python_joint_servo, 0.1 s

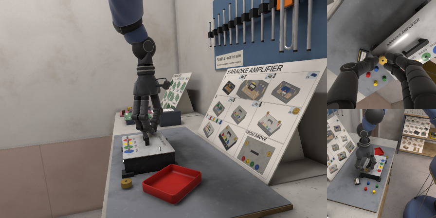R joints 129 17 -119 110 -62 30 -30, 681 13 85, 0 0 -100, -86 -51 0, 13, tips 0 -18 177, 15 18 178, -15 17 178. Torso joints 450. Base. Camera 419 -614 252, 45 88 -16, 88 -46 -7
arm.servo_j([2.259, 0.293, -2.076, 1.921, -1.076, 0.516, -0.516])
arm.gripper.move(0.013)
arm.move_thumb(0.000, -0.018, 0.177)
arm.move_index(0.015, 0.018, 0.178)
arm.move_middle(-0.015, 0.017, 0.178)
torso.move(0.450)
base.move(0.000, 0.000, 0.000)

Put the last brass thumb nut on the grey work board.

arm.servo_j([2.292, 0.275, -2.121, 1.926, -1.022, 0.537, -0.928])
arm.gripper.move(0.000)
arm.move_thumb(0.000, -0.009, 0.173)
arm.move_index(0.015, 0.013, 0.176)
arm.move_middle(-0.015, 0.012, 0.176)
